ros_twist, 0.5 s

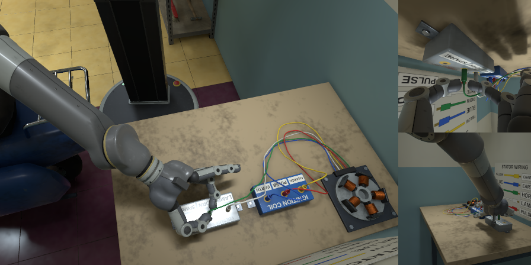R 720 269 66, 40 73 -55, -87 49 0, 11, tips 0 -18 158, 30 120 161, 0 16 160, -30 121 160. Camera 824 208 674, -47 6 -88, 5 100 4

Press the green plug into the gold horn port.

twist: {linear: {x: -0.011, y: -0.018, z: 0.017}, angular: {x: 0.00, y: 0.00, z: 0.00}}
gripper: {position: 0.023}
thumb: {thumb_x: 0.000, thumb_y: -0.015, thumb_z: 0.000}
index: {index_x: 0.000, index_y: 0.000, index_z: 0.000}
middle: {middle_x: 0.000, middle_y: 0.012, middle_z: 0.000}
ring: {ring_x: 0.000, ring_y: 0.004, ring_z: -0.003}
